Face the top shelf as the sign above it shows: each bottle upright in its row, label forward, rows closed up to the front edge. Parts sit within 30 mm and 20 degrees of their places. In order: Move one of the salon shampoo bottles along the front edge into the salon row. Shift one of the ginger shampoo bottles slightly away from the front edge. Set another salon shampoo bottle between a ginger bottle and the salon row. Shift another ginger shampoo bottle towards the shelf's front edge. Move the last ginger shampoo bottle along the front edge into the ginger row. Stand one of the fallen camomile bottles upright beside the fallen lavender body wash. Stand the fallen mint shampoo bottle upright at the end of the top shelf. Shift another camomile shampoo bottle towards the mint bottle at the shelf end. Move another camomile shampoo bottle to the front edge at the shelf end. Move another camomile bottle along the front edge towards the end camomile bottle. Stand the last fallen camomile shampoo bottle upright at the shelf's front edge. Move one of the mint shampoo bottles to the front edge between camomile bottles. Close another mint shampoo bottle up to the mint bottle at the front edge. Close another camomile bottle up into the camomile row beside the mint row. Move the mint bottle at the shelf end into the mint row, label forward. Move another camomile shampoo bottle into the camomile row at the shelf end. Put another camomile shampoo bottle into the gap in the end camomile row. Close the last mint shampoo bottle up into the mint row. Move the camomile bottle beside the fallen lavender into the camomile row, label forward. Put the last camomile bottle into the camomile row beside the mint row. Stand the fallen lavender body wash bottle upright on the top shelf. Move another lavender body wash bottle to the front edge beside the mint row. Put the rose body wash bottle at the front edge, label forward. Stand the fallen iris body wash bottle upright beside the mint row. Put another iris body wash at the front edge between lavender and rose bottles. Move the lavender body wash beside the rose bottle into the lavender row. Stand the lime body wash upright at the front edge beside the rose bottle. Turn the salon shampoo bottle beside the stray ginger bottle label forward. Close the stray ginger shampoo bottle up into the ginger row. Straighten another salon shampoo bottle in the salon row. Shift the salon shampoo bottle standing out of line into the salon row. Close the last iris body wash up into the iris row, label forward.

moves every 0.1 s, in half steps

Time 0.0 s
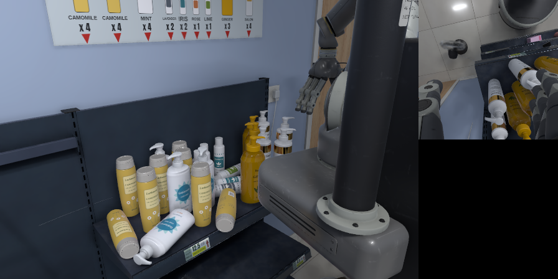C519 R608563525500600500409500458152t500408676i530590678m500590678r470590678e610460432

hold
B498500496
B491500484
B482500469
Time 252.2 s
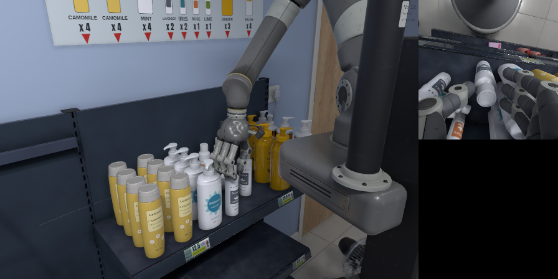C519 R519603472494600494431491428045t500465676i530533678m500533678r470533678e579454463

R498468505
R492460512497502499500
R484462523
R473466547497502499500
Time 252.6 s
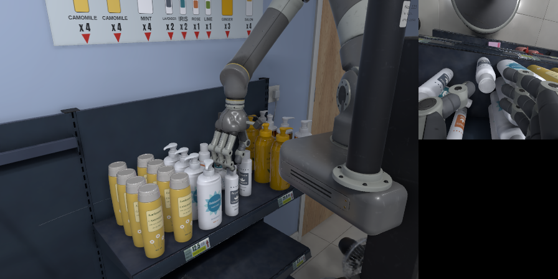C519 R517595475494600493430491429045t500465676i530533678m500533678r470533678e583452460

R466472571499504498500
R459484594
R456498606502502499500e486546555
R457504612502504499500
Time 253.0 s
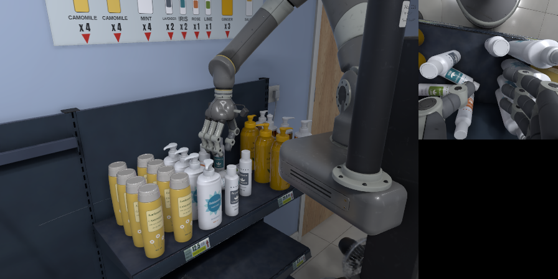C519 R509592494495600493429491430045t500465676i530533678m500533678r470533678e581458468

R457504612
R459504607504502500500
R463504601506502499500
R470504582
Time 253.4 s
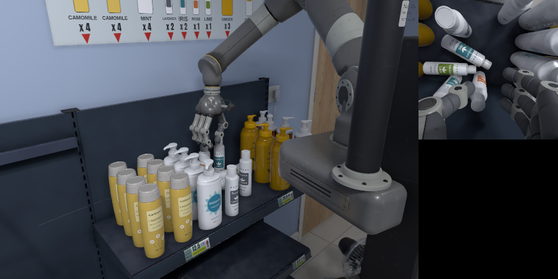C519 R500592518496600494427493432045t500465676i530533678m500533678r470533678e574470479

R478502561503502501500
R486502542
R489500525
R494500511
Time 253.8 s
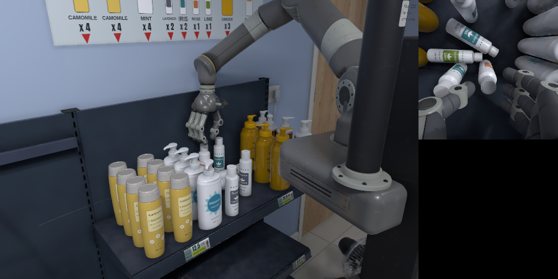C519 R496593528495600495427493432045t500465676i530533678m500533678r470533678e570476482

hold
R500500500502500499500
R500500500
R500504500
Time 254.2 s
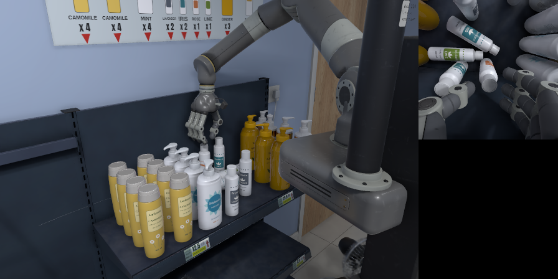C519 R496593528495600496427494432045t500465676i530533678m500533678r470533678e570476482

R499524498
R498544496t500504500i500497500m500495500r500496500
R498546496t500505500i500496500r500495500
R499536498i500496500m500495500r500495500
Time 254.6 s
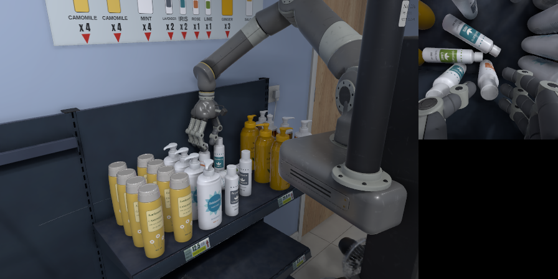C519 R496601528496600496427494432039t500467676i530531678m500530678r470530678e569479484

R500520500t500505500i500496500m500495500r500495500
Rt500504500i500496500m500495500r500495500
R503500501t500504500i500496500m500495500r500495500
Rt500504500i500496500m500494500r500495500
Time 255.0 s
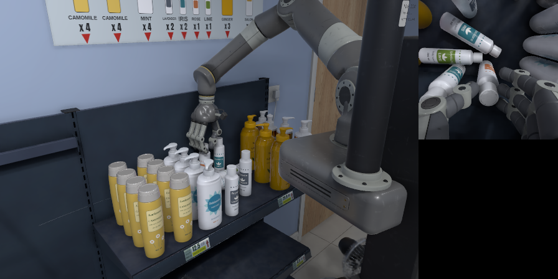C519 R496603528496600496427494432029t500472676i530526678m500525678r470524678e568481485

R503500503t500504500i500496500m500494500r500495500
Rt500499500i500496500m500500499r500495500
Rt500499500i500496500m500500499r500495500
Ri500496500r500495500
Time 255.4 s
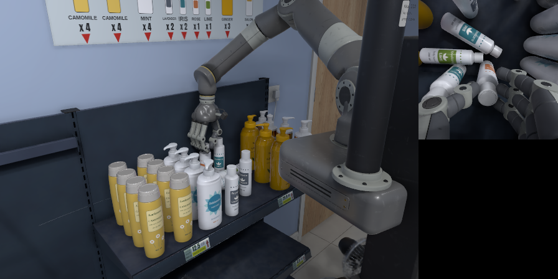C519 R496603528496600496427494432028t500473676i530522678m500524678r470519678e568481485

Ri500496501r500495500
Ri500496500r500495500
Ri500495500
Ri500495500
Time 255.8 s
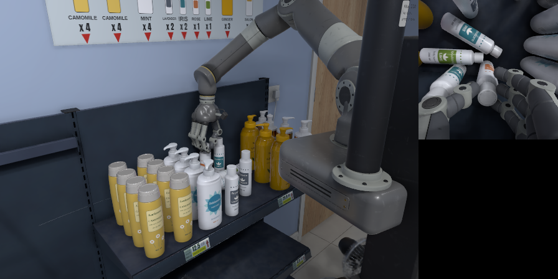C519 R496603528496600496427494432028t500472676i530517678m500524678r470514678e568481485

Rt500501500i500501500
Rt500511497i500497499m500495499r500494498
R500494500t500517494i500494497m500491497r500491496
R500486500t500513496i500495498m500493498r500493497
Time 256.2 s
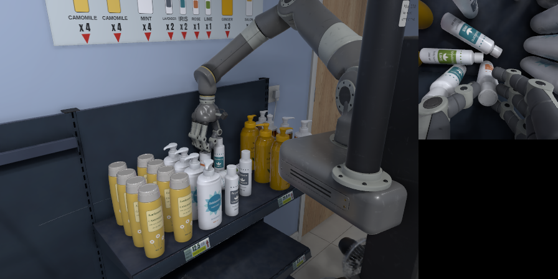C519 R496603528496600496427494432024t500476675i530513677m500523678r470513678e569481485

R500476500t500513495i500496498m500491497r500491496
R500472500t500515494i500496498m500489496r500489495
R500478500t500518493i500495498m500487496r500488495
Rt500521491i500495498m500486495r500487494
